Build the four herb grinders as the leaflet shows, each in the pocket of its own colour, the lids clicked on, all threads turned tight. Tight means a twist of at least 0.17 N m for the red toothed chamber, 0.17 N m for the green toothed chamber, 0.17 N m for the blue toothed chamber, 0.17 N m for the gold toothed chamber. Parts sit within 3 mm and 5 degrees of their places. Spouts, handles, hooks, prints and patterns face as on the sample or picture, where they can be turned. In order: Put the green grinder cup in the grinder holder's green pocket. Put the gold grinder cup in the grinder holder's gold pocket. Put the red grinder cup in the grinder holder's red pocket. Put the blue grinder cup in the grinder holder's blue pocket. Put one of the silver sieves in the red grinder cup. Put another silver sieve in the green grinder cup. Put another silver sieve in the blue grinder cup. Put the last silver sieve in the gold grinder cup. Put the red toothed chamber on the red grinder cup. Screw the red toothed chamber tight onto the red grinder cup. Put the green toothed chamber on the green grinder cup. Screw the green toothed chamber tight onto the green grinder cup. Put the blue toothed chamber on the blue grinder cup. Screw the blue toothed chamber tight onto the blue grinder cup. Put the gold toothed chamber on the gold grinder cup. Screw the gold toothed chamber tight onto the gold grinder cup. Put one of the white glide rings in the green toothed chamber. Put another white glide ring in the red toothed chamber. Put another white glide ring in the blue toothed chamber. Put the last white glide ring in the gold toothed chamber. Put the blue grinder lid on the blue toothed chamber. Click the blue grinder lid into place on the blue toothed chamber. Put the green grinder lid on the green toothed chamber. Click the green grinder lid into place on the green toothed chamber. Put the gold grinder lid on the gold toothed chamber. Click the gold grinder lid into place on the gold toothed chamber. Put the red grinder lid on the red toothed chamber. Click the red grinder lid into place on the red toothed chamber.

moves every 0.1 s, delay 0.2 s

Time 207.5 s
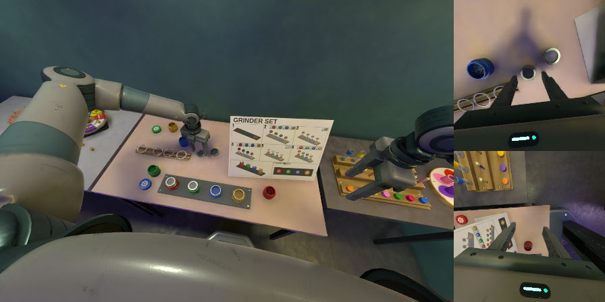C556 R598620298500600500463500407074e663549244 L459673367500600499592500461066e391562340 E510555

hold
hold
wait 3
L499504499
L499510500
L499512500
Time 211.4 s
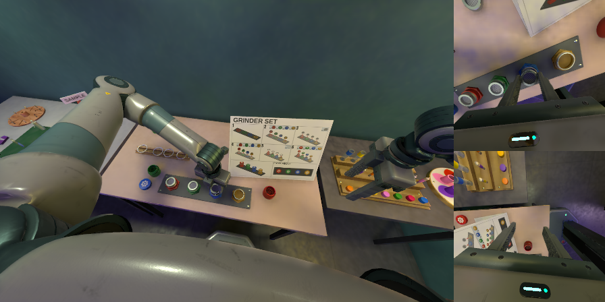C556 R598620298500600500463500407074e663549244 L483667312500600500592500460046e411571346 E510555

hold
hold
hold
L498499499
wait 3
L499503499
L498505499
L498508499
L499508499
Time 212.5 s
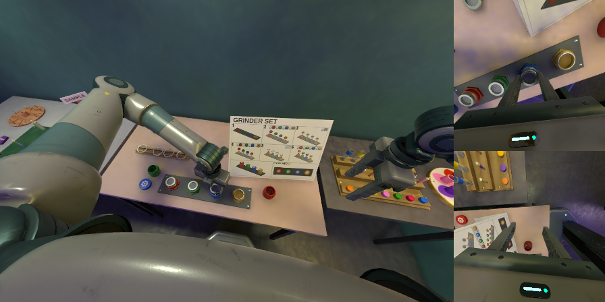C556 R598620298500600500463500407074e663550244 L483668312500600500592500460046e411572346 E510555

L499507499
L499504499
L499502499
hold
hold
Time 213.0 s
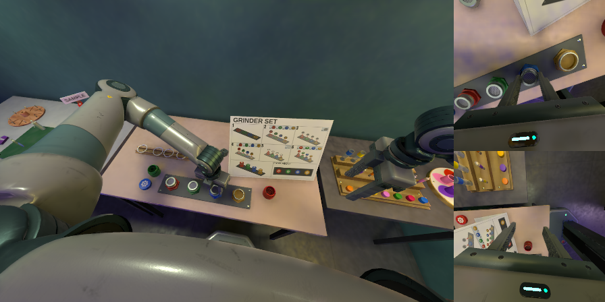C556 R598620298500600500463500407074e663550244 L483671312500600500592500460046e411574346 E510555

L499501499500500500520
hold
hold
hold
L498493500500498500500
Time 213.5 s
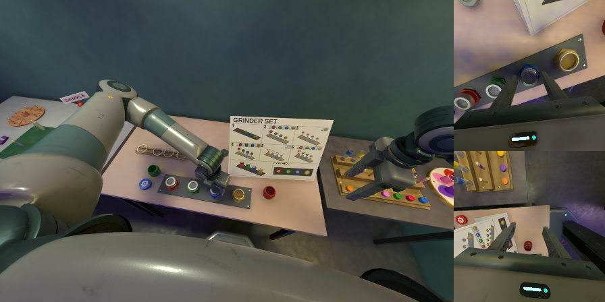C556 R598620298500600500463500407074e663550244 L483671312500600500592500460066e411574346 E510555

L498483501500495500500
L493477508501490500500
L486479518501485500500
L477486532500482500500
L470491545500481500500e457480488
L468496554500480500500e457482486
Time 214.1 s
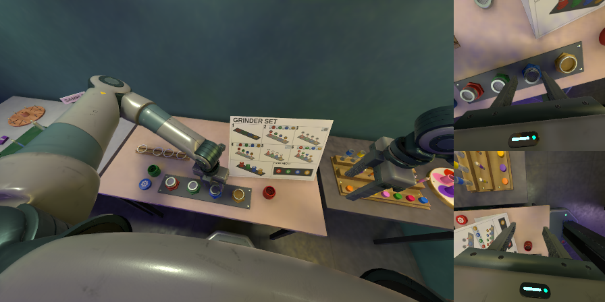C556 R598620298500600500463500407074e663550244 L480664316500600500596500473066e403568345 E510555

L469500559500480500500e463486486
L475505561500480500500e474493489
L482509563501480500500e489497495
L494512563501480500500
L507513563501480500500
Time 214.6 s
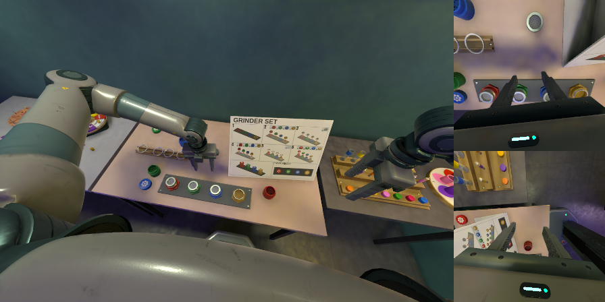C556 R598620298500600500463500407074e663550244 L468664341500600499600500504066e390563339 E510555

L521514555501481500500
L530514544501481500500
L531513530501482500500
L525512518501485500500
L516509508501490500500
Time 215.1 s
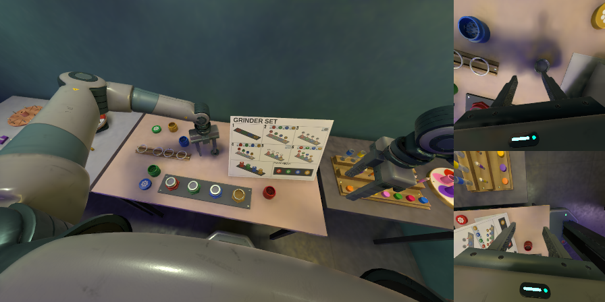C556 R598620298500600500463500407074e663549244 L475671367500600499593501537066e401568343 E510555

L507505503
hold
hold
hold
hold
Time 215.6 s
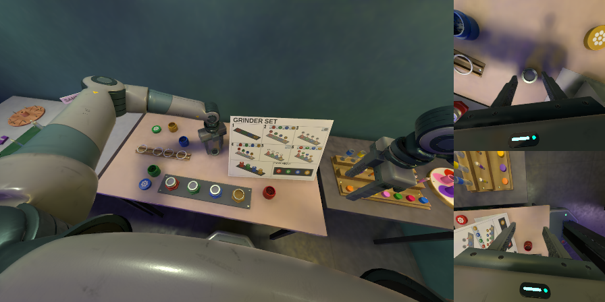C556 R598620298500600500463500407074e663549244 L479674370500600500589500545066e406570345 E510555

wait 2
L499505499
L499510499
L499512499
L500510499
hold
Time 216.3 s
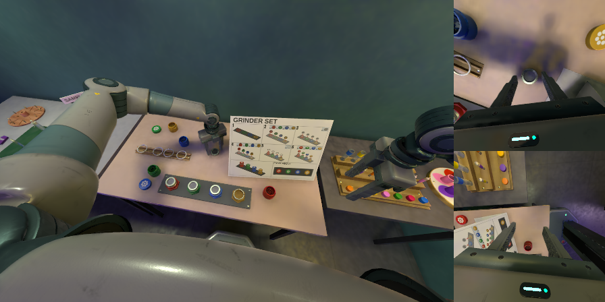C556 R598620298500600500463500407074e663549244 L479677370499600500589501545066e407572345 E510555

L500502499
hold
L499500499500500499476
hold
hold
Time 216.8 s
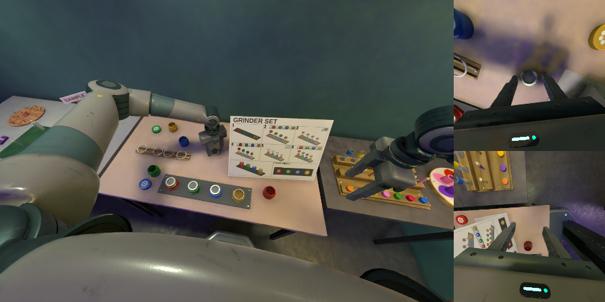C556 R598620298500600500463500407074e663549244 L479678370500600500589500545057e407573345 E510555

hold
L499497499
L498489499500500500495
L497480498e497486502
L491475491
L482476483
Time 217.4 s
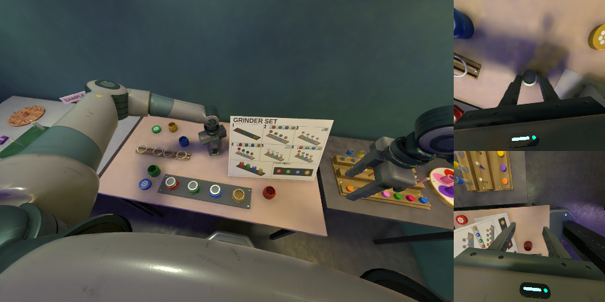C556 R598620298500600500463500407074e663549243 L479676370500600500589500545045e406571344 E510555

L473480470
L467482461
L469485451
L475485446
L488486442e482496491
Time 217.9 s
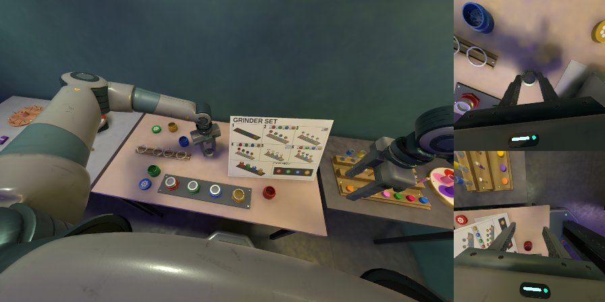C556 R598620298500600500463500407074e663549244 L468666357501600501589499545045e391565340 E510555

L501487442e497499498
L517488444e514502507
L529490447
L539493452
L544497458
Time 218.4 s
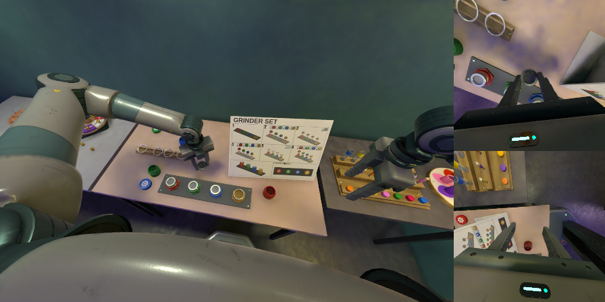C556 R598620298500600500463500407074e663550244 L469661334500600500589499545045e391565340 E510555

L549500462
L551502466e565519515
L554503469e567516513
L553506472
L548509476
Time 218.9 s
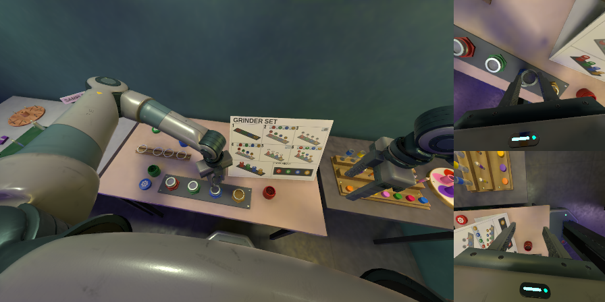C556 R598620298500600500463500407074e663550244 L490661317500600500589500545045e417573347 E510555

L539513481
L527514487
L517512492
L508507496
hold
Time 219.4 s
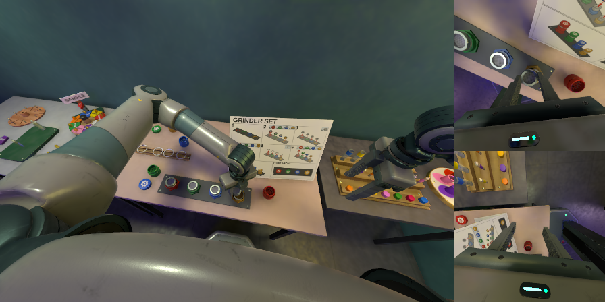C556 R597620298500600500463500407074e662549244 L508666308500600500589500545045e436581348 E510555

hold
hold
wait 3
L498503499
L498505500
L499508499
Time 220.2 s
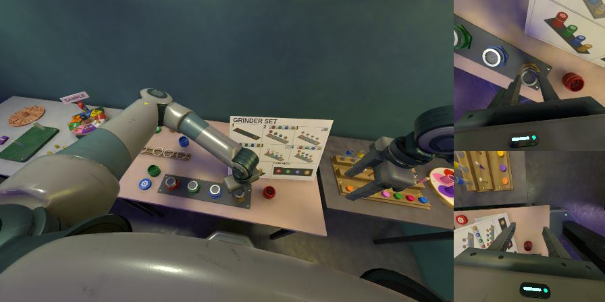C556 R598620298500600500463500407074e663549244 L510667308500600500589500545045e437582348 E510555

L499507500
L499506499
L499504499
L499502499
hold
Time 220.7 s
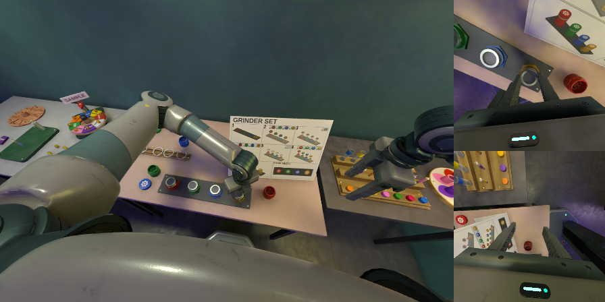C556 R598620298500600500463500407074e663549244 L510671308500600500589500545045e437584347 E510555

hold
L499500500501500500521
hold
L499500499
L499499499500500500500
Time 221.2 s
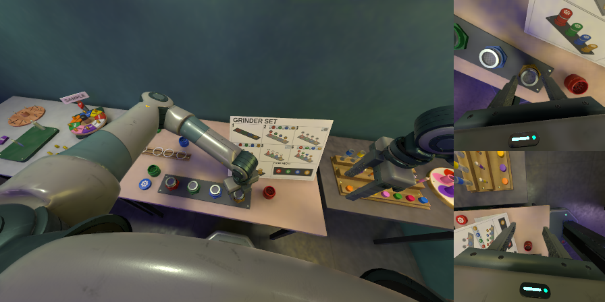C556 R598620298500600500463500407074e663549244 L510671308500600500589500545066e438584347 E510555

L499494499
L500485499
L506480500
L516480501
L530485502500500500508
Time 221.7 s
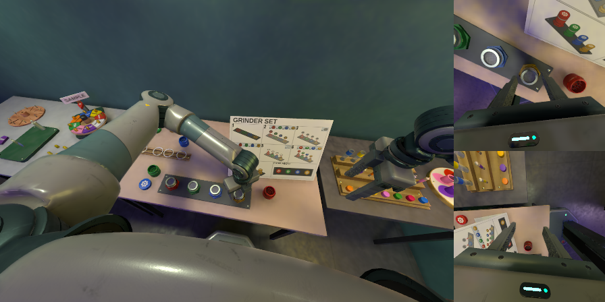C556 R598620298500600500463500407074e663549244 L511667308500600500589500545066e438582347 E510555

L544490503
L552495504
L556499504
L554503504
L548506504
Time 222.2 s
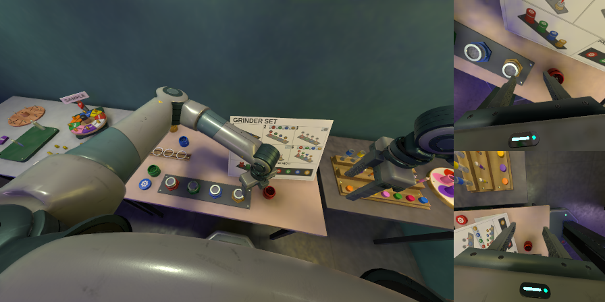C556 R598620298500600500463500407074e663549244 L530663310499600500589501545074e455580347 E510555

L537507503
L525508502
L514506501
hold
L501500499
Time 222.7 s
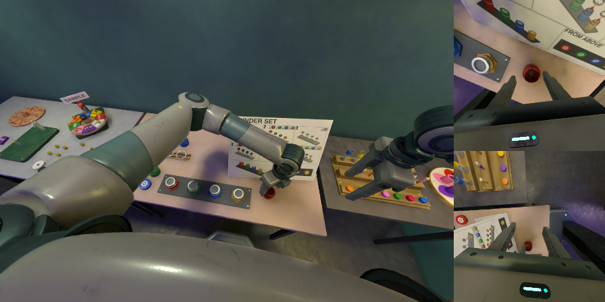C556 R597620298500600500463500407074e662549244 L546667311499600500589500545074e469582343 E510555

hold
hold
hold
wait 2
L499507500
L499515500
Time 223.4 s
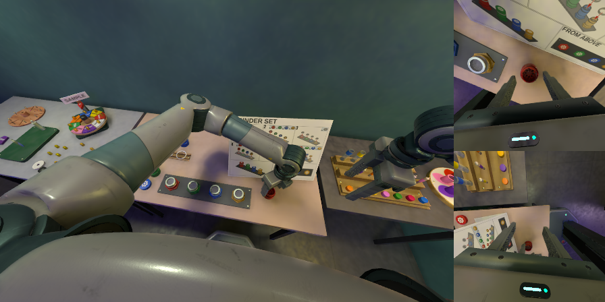C556 R597620298500600500463500407074e662549244 L546667311500600500589500545074e469582343 E510555

L499523500
L499524500
L499521500
L499515499
L499508499
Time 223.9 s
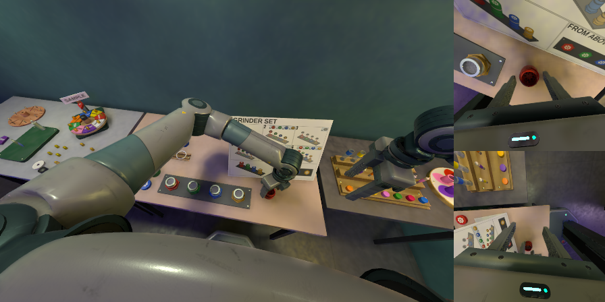C556 R597620298500600500463500407074e662549244 L546675312500600500589500545074e469588341 E510555

L499503499500500500476
hold
hold
hold
hold
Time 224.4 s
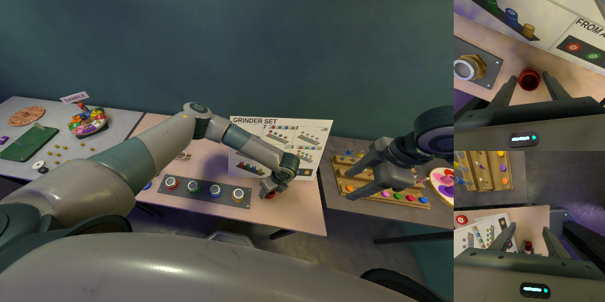C556 R597620298500600500463500407074e662549244 L546678312500600500589500545074e469589340 E510555

hold
L499497499500498500500
L498489499500490500494
L496479500500479500500
L487471501500464499500
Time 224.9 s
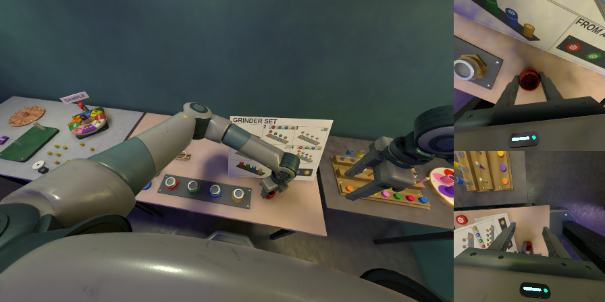C556 R597620298500600500463500407074e662549244 L546678312500600500589500546055e469589340 E510555

L474468502500453500500
L459468503500446500500
L449470504500444500500e451500510
L443477505500443500500e444503508
L439483505500442500500
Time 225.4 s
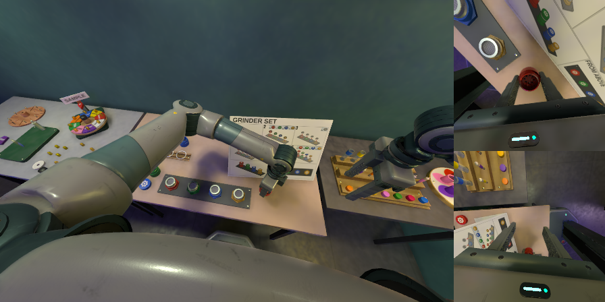C556 R597620298500600500463500407074e662549244 L534664313500600500536500593055e455588344 E510555

L437490504499442501500
L437493505499443501500
L437496505500443501500
L436497506500443501500
L436498505500443501500
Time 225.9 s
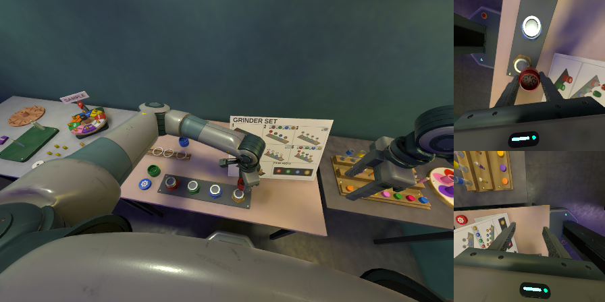C556 R597620298500600500463500407074e663549244 L510659315500600500458500591055e426593343 E510555

L436499505500443500500
L436500505500443500500e431505472
L436501505500443500500e431501468
L436501506500443501500e433497465
L436502505500443501500e434495461
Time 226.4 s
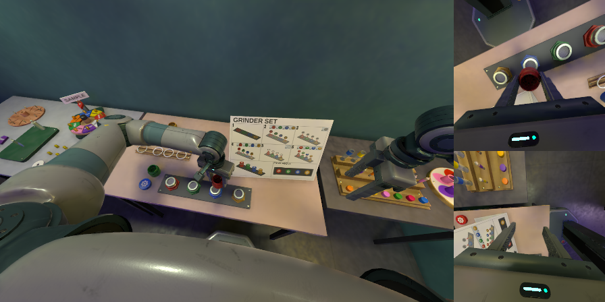C556 R598620298500600500463500407074e663549244 L481659317501600500403501524055e394597331 E510555

L436503505500443501500e436491458
L436504505500443500500e439487454
L437504505500443500500e442482453
L438505505500443501500e447478454
L444506504500443501500
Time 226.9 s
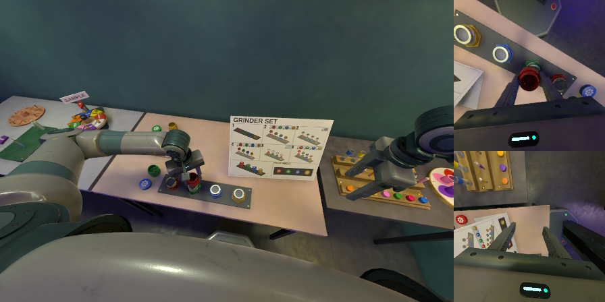C556 R598620298500600500463500407074e663549244 L453660320501600500420500439055e365592311 E510555

L452507504500445501500
L466509503501453500500
L478509502501464500500
L489506500500479500500
hold
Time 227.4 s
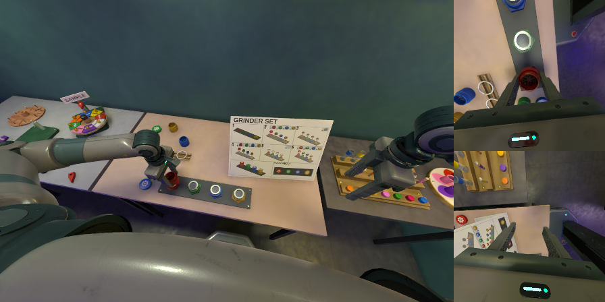C556 R598620298500600500463500407074e663550244 L431664322500600500495500400055e351586295 E510555

hold
hold
L500499499
hold
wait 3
L501499499
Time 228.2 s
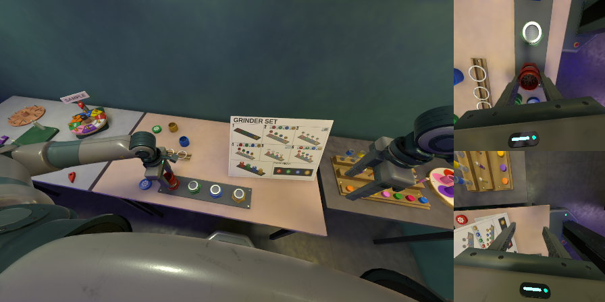C556 R598620298500600500463500407074e663550244 L430665322500600500503500400055e350586294 E510555

hold
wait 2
L500503499500496500500
L499507498500494500500
L499510498500494500500
L499510498
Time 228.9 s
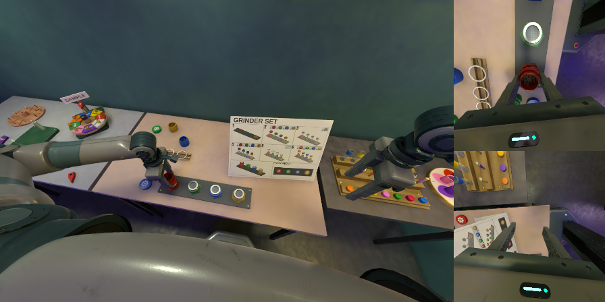C556 R598620298500600500463500407074e663550244 L430667322500600500508500400055e351586294 E510555

L500509499
L500506500501503500500
L500503500501518500500
L500501499500535500500e500494505
L500501499500552500500
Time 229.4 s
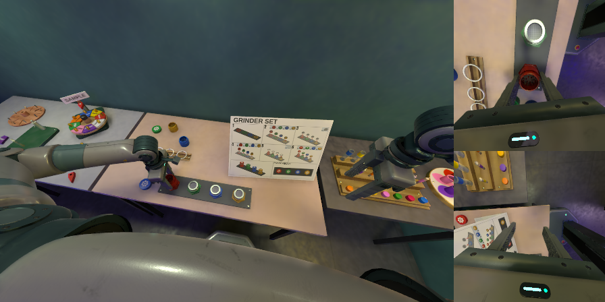C556 R598620298500600500463500407074e663550244 L430670322500600500503500400055e351588293 E510555

L500501499500562500500
L500501499500567500500
L500501499500568500500e501493507
L500501499500568500500
L499501499500568500500
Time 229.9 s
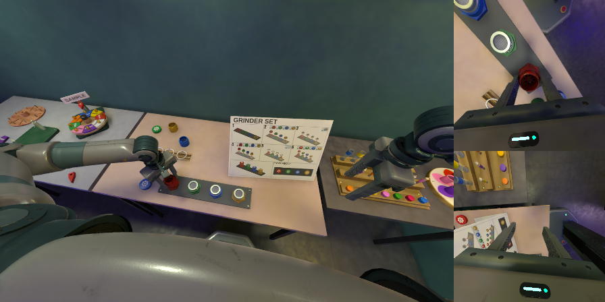C556 R598620298500600500463500407074e663550244 L430670322500600500423500437055e351584296 E510555

L499501499500569500500
L499501499500569500500e501491507
L499500499500569500500
L499500499500568500500
L499500499500568500500
